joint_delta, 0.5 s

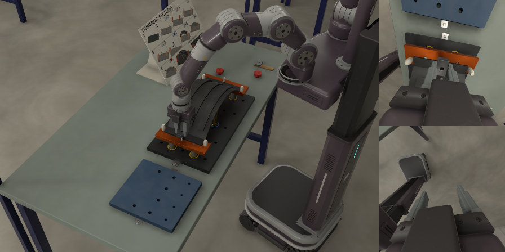R joints 87 -5 24 127 0 33 -87, 76 -440 302, 0 -1 -100, 0 -100 1, 74. L joints 57 40 33 75 0 32 49, 299 552 137, -1 -1 -100, 97 26 -1, 26. Torso joints 833. Base. Camera -531 1424 1320, 48 -53 -69, -74 -67 0

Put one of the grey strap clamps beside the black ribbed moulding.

L499511503494500491501489 B500500500
